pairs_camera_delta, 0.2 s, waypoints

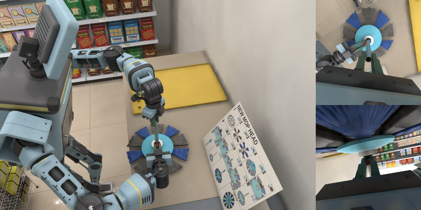R -2 207 1188, -7 -46 89, -99 10 -2, 13. L -13 77 1091, 5 68 73, 52 -64 56, 18. Base. Camera 1073, -5 -69 -73

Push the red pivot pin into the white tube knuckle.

R: position x=+0 y=+0 z=+1 rotation rx=+0.0 ry=-0.1 rz=-0.1 grip=-5 | L: position x=+0 y=+0 z=-1 rotation rx=-0.1 ry=+0.1 rz=-0.2 grip=+10 | base forward=+0 left=+0 turn_left=+0.0
